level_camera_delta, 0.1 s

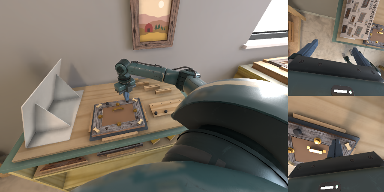R -105 455 487, -2 100 1, 73 1 68, 0. L -580 108 138, -7 94 33, 98 1 19, 110. Base. Head -45 42. Camera 522, 0 67 74, 100 0 0

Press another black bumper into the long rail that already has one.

R501498499500500500505 L500501501 B500500500 E501500
